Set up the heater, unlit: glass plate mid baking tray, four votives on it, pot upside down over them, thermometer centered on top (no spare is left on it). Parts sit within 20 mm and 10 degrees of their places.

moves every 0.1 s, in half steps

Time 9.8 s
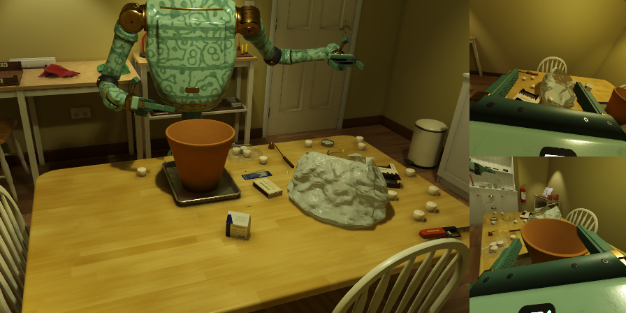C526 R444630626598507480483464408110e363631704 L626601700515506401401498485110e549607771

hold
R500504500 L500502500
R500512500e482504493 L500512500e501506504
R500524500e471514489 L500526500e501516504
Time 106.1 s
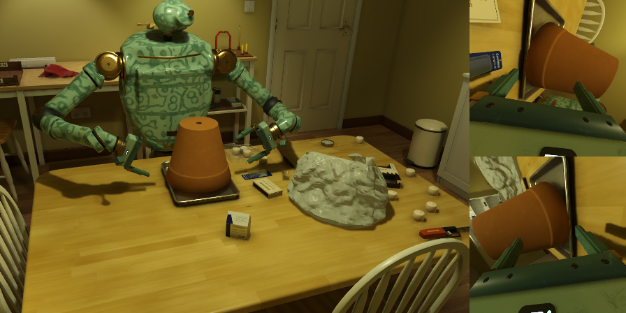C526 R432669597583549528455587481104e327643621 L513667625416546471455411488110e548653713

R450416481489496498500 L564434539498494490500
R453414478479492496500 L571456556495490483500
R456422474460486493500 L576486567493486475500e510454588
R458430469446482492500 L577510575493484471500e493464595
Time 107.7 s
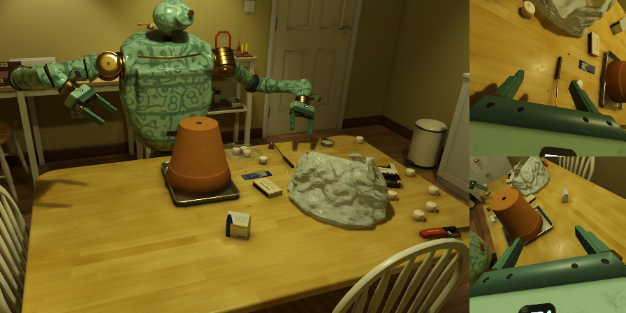C526 R402621574582557494493500400104e308606628 L579672685495574433413464467090e526640765

R500500500500500500500 L585520584492480467500e456526506
R500500500 L585520586494478467500e461530499
L583518586494478467500
L583518586494480467500
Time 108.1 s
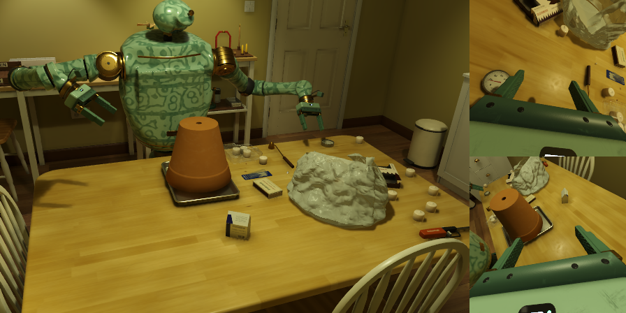C526 R402621574582557494493500400104e308607628 L599676704524567430413484454090e518645766

L583518586492480467500
L581520583492480469500
L571532562495482474500
L556544538497486482500
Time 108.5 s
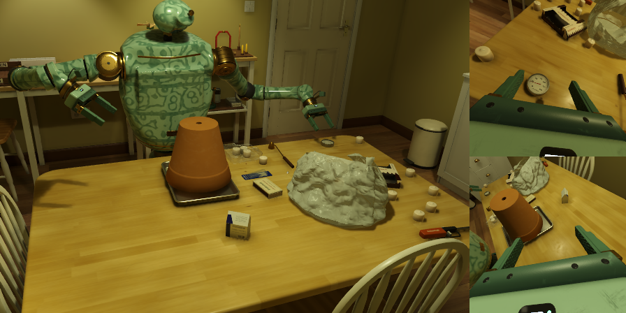C526 R402621574582557494493500400104e308607628 L615681718545557431417498444090e518650762

L536546516498492490500
L516538501e508520476
L506522497
hold
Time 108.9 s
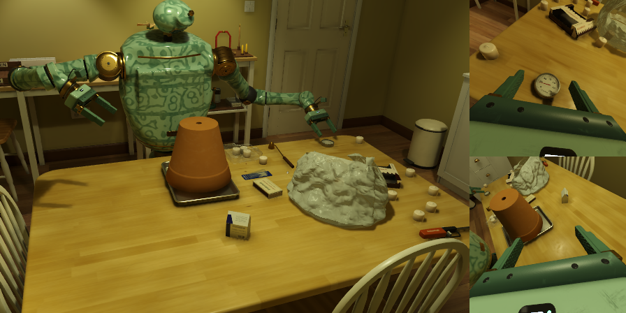C526 R402621574582557494493500400104e308607628 L619688719548555432418500443090e520654757

hold
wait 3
L500502500
hold
hold
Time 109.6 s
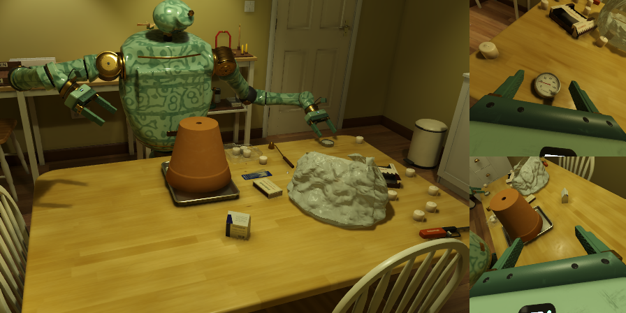C526 R402621574582557494493500400104e308607628 L619688719548555432418500442090e520654757

hold
L502508489
L506520477
L508532478
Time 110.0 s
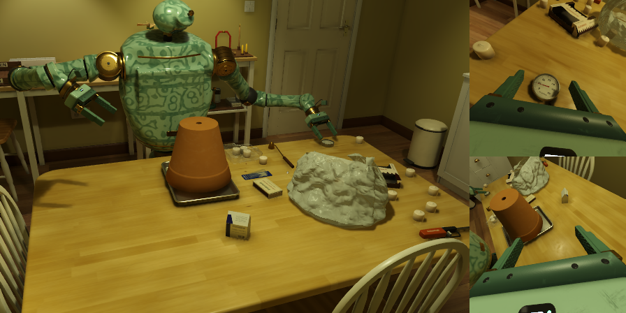C526 R402621574582557494493500400104e308607628 L620691715548555432418500442090e521655756

L508538486
L505536493
L505526495
L504518497
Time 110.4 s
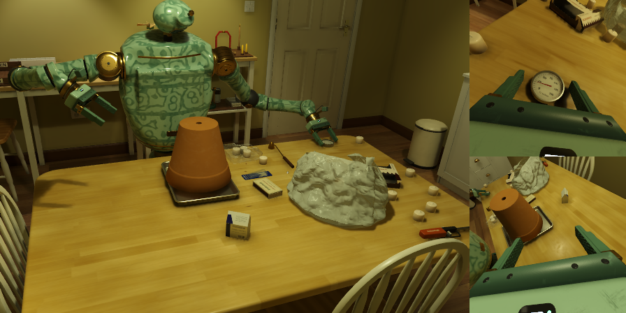C526 R402621574582557494493500400104e308607628 L621698714548555432418500443090e523657752

L502512498
hold
L500504500502498500460
L500504500502498500460
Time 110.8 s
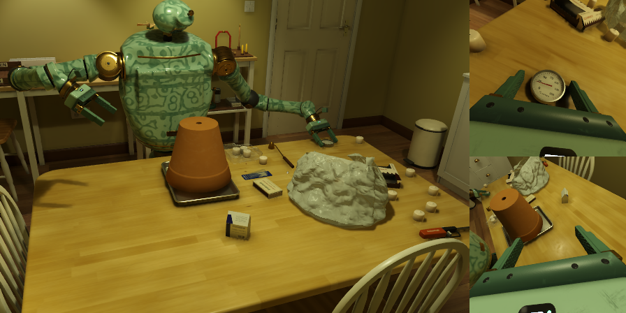C526 R402621574582557494493500400104e308607628 L621699713548555432418500442073e523657751

L500504500500500500460
L504504501500500498460
L502500502502500500490
L500478500502500500490
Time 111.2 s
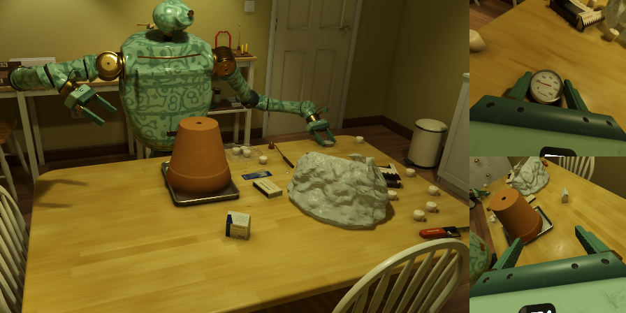C526 R402622574582557494493500400104e308607628 L621698713548555432418500442063e523657751

L497452496500500500490
L481426485500508500500e486486525
L460416471500516500500
L434430451500526500500
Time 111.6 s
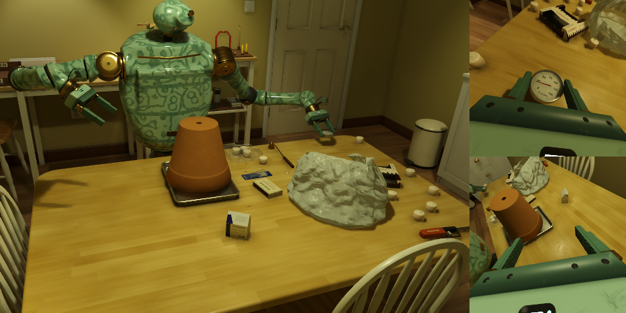C526 R402621574582557494493500400104e308607628 L615683709544555429414501448063e521654757

L415452439498534500500
L406462432498538500500
L404464431498540502500e481490518
L402466433498540502500e486490515
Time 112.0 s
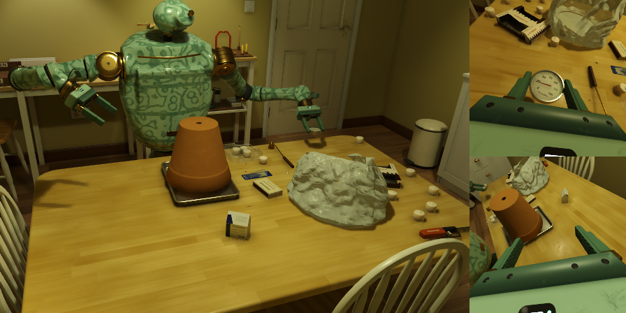C526 R402621574582557494493500400104e308607628 L598676697526555421405501469063e516652762

L402466433498540502500e494490511
L402464433500540502500
L402464435500540502500
L403464437498540502500
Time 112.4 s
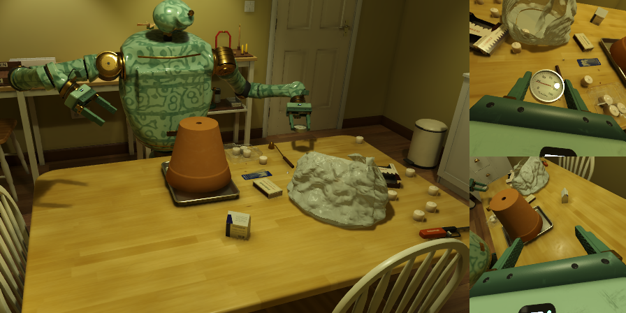C526 R402621574582557494493500400104e308607628 L576667682500556417400501500063e515649765

L402464435498540502500
L403464437498538500500e521494494
L403464437498538502500e528496489
L403462437498540502500e538494485
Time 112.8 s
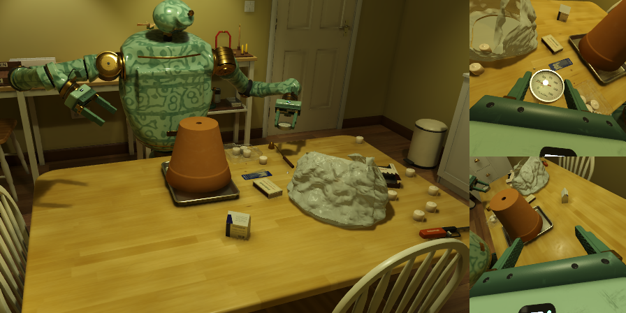C526 R402621574582557494493500400104e308607628 L558661670481555419403500523063e519647764

L403462437500540502500e549492479
L403464439500538500500e553494470
L405464440500538502500
L405462440498538502500
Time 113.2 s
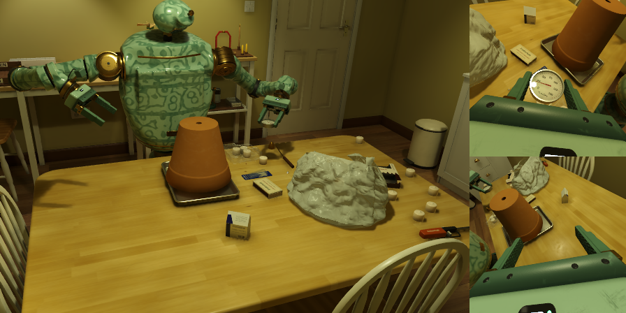C526 R402621574582557494493500400104e308607628 L535652656456556429415500552063e530645758

L405462440498538502500
L405462440498538502500
L407462440498538500500
L408462442498538500500e580468404
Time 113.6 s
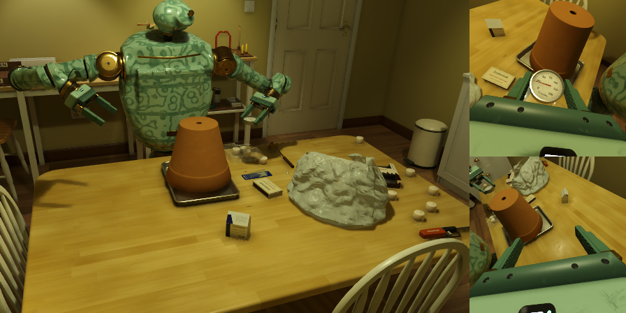C526 R402621574582557494493500400104e308607628 L515644643439556444433500574063e547641744

L410462444500536502500
L419466450500532502500
L433470456498528502500
L433470456498528502500e515514385
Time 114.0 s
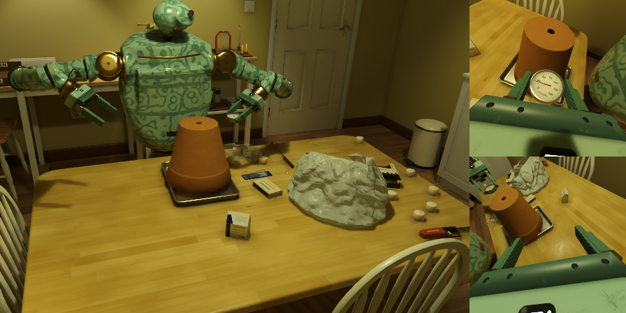C526 R402621574582557494493500400104e308607628 L498638633427555460452499588063e560633722

L423466449498532502500e496534358
L414462443498536502500
L410462442500538502500
L412468445500536500500
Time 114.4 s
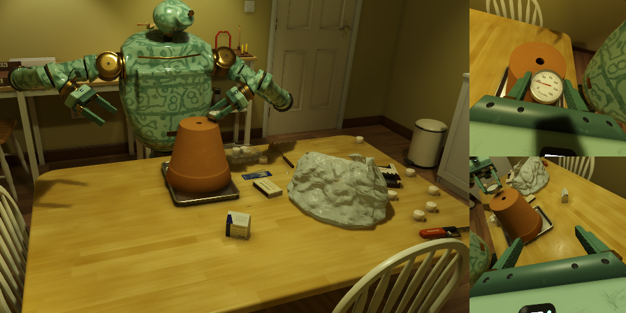C526 R402622574582557494493500400104e308607628 L483631623419555478474499596063e557639691

L422486454498530500500
L438506465498522500500
L462522481
L482524491500504500500
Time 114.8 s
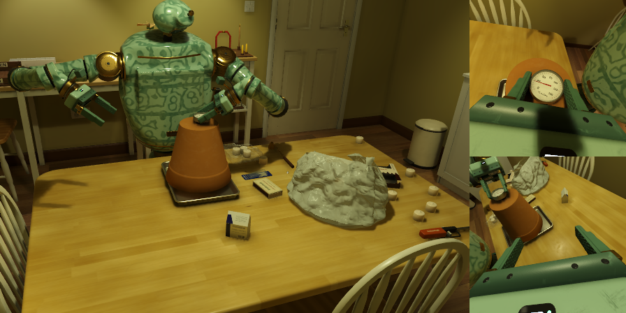C526 R402622574582557494493500400104e308607628 L469633615417555492490499600063e549639674

L494514499
L498504500
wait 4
L500498502
hold
hold
hold
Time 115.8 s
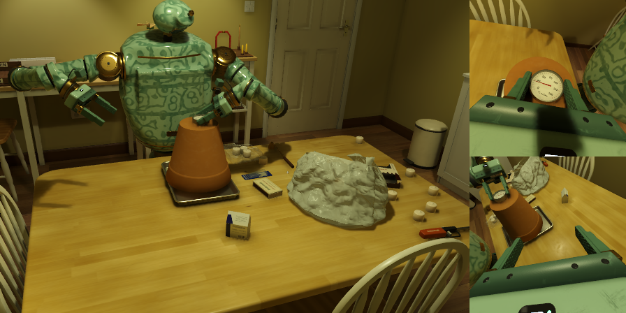C526 R402621574582557494493500400104e308607628 L469634615417555492491499600063e549640673

L500502500
L500506500
L500510502
L500498502
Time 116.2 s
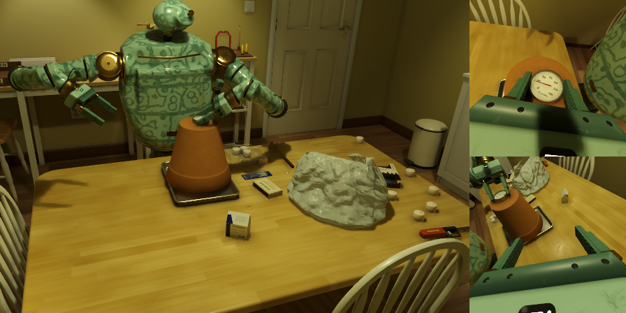C526 R402621574582557494493500400104e308607628 L469634615417555492491501600063e549640674

hold
L500498500
hold
hold
hold
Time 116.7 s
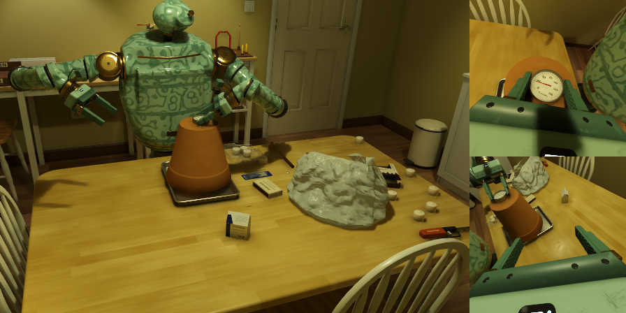C526 R402621574582557494493500400104e308607628 L469634615417555493490499600063e549640674

L500500500500500500516
hold
hold
hold
hold
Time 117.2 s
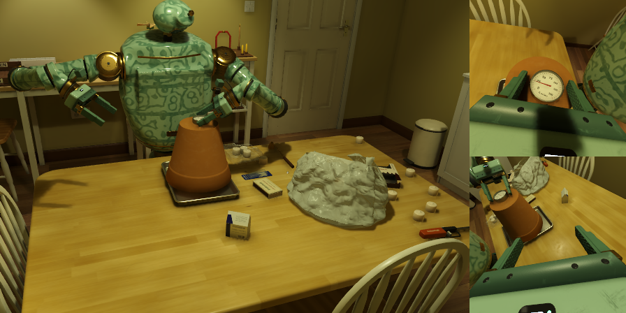C526 R402621574582557494493500400104e308607628 L469634615417555492490499600079e549640673

hold
L500478502498500502500
L504458501498500502531
L527446503
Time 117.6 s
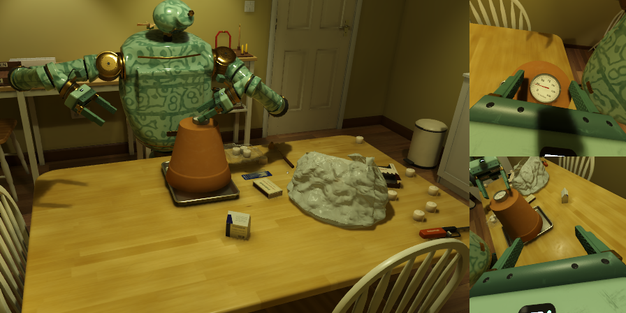C526 R402621574582557494493500400104e308607628 L470629615417554492491500600105e549638673

L552444507
L577452510
L587464510
L583472509
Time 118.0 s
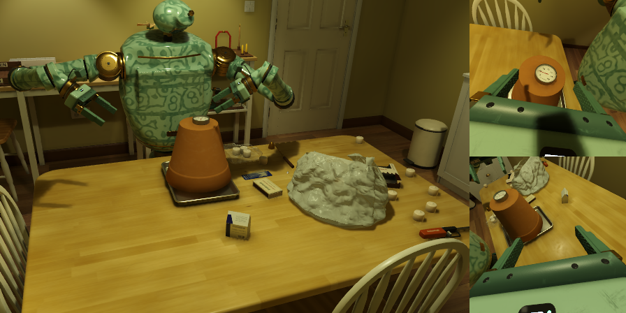C526 R402621574582557494493500400104e308607628 L484620617417555492490500600110e556630677

L571476509
L552482507
L533490504
L516496501
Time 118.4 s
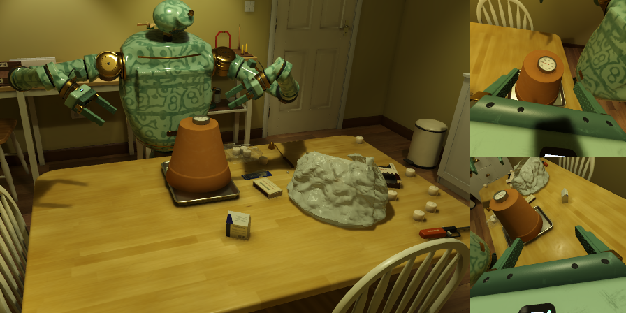C526 R402621574582557494493500400104e308607628 L496616618417555492490500600110e559626682

L504498501
hold
hold
L480508500500500500481
L459518498
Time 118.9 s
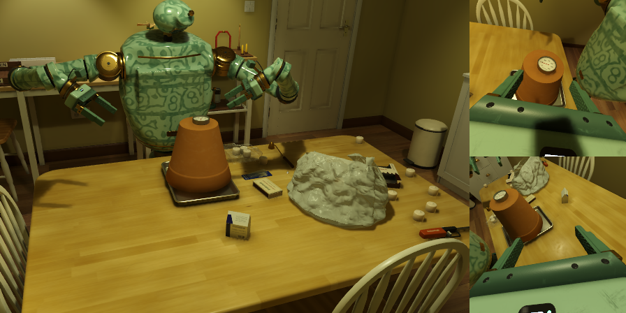C526 R402621574582557494493500400104e308607628 L494618618417555492491500600091e559626681

L434528496
L422536494e472538471
L422536496e468540471
L432534496500500500500
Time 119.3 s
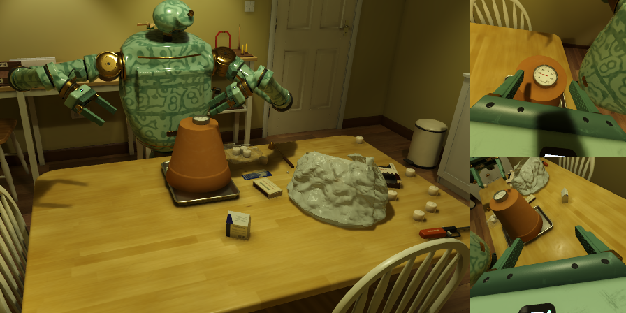C526 R402622574582557494493500400104e308607628 L480624617417555492491500600091e554633676

L447532498
L461532499
L475528499
L486524501
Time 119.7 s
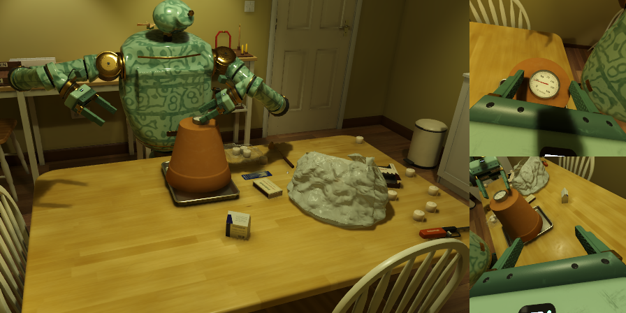C526 R402622574582557494493500400104e308607628 L471631616417555493491500600091e550638674

L492518500
L496514501
hold
hold
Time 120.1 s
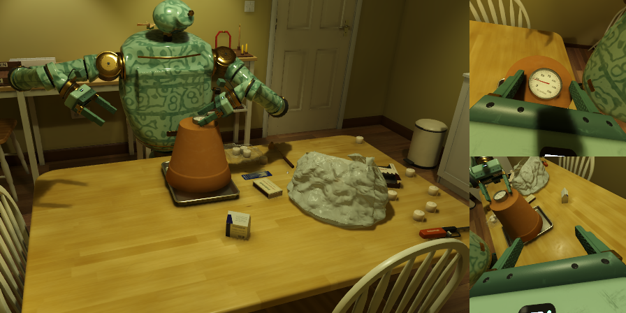C526 R402621574582557494493500400104e308607628 L470634616417555492491500600091e550640675

hold
L498498500500500498460
L498500500500500498460
L500500502500500500460
L500500502500500500460
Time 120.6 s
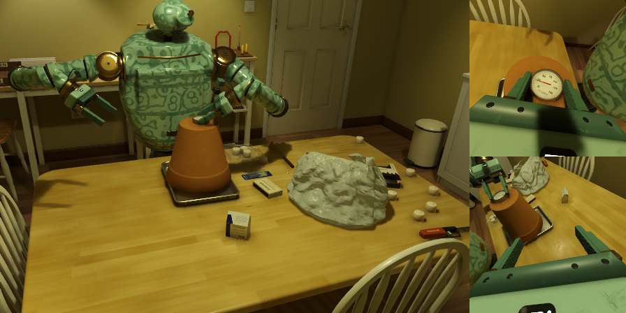C526 R402621574582557494493500400104e308607628 L470634616417555492491500600063e550639675

L500500500500500500490
L500500500500500500490
L498500498500500500490
L495500495
L492500491
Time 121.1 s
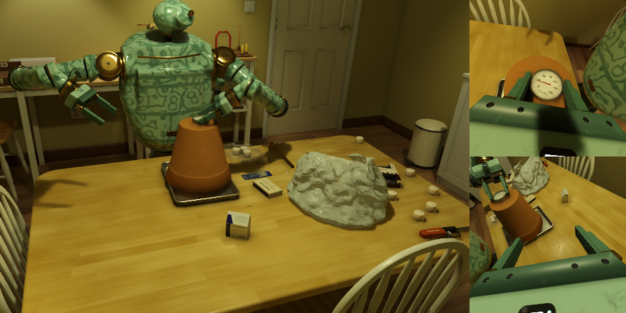C526 R402621574582557494493500400104e308607628 L469634616417555492491500600063e549639674

L492500491
L493500493
L493500495
L495500497
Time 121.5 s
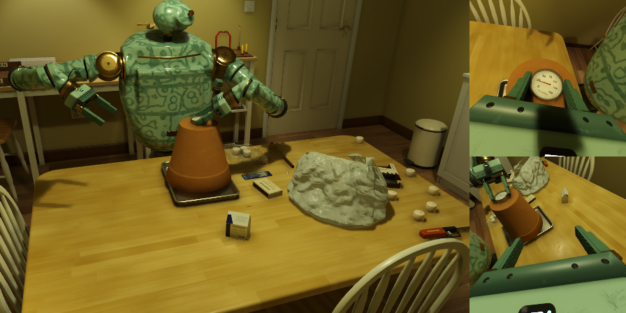C526 R402621574582557494493500400104e308607628 L468634614417555492491500600063e548639672

hold
hold
L498500500500500500517
hold
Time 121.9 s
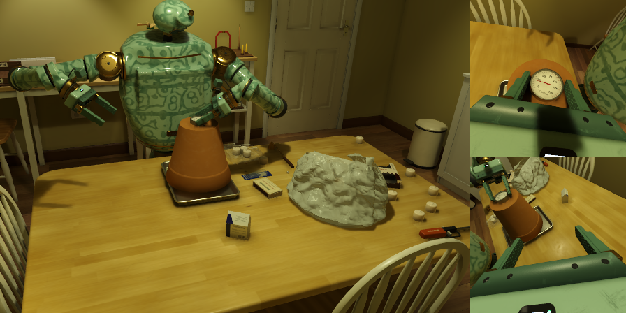C526 R402621574582557494493500400104e308607628 L467634614417555492491500600080e548639672

L500498500
hold
L500494502
L500480502
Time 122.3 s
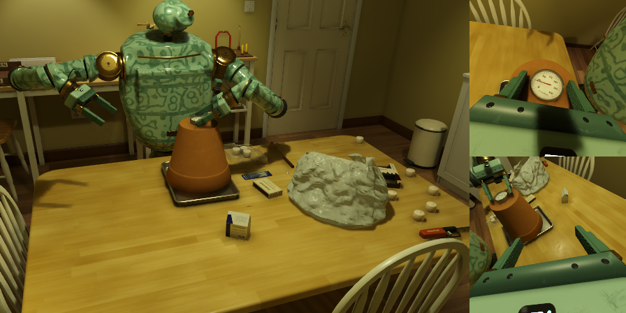C526 R402621574582557494493500400104e308607628 L467633614417555492491500600080e548639672

L506460501500500500530
L527448503
L554444504
L577452508500500502500
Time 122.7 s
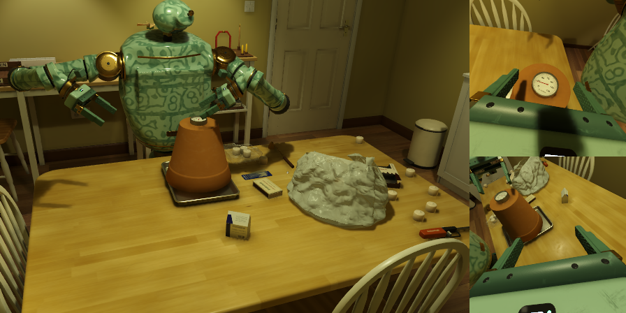C526 R402621574582557494493500400104e308607628 L473624614417555492491500600110e551633671

L587462510
L583472511
L571476509e521478527
L550482507e513486516
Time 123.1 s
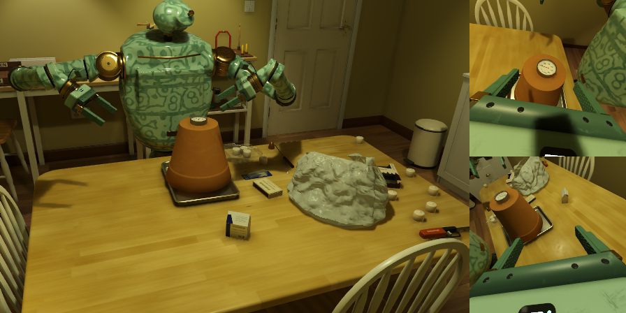C526 R402621574582557494493500400104e308607628 L490617616417555492491500600110e557627678

L533488504
L517494503
L504498501
hold
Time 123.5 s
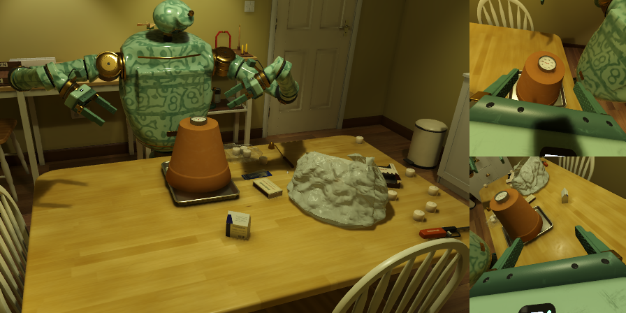C526 R402621574582557494493500400104e308607628 L495616616417555492491499600110e559626679

hold
hold
hold
hold
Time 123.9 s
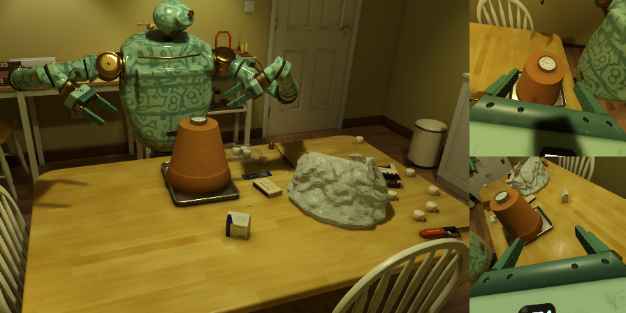C526 R402621574582557494493500400104e308607628 L495616616417555493491499600110e559626679

hold
hold
hold
hold
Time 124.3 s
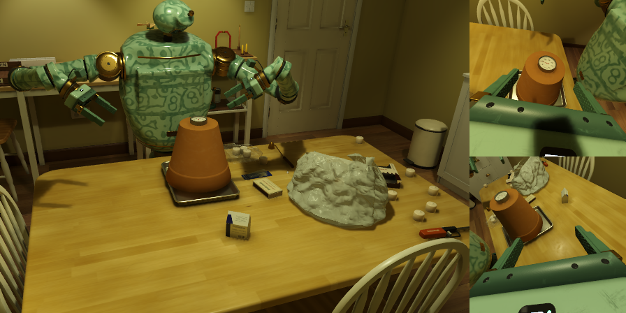C526 R402621574582557494493500400104e308607628 L495616616417555493491499600110e559626679

done
